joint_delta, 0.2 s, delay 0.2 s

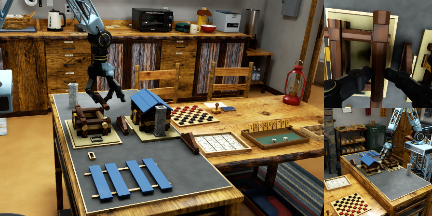R joints 22 22 26 130 -19 31 16, 548 7 1023, 3 0 -100, 100 5 3, 17, tips 0 -21 174, 30 95 177, 0 19 177, -30 95 176. Torso joints 579. Camera 226 -1469 1564, 37 86 -36, 93 -37 7

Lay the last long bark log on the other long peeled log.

R496528477513471464535485t500527487i500500500m500459477r500500500
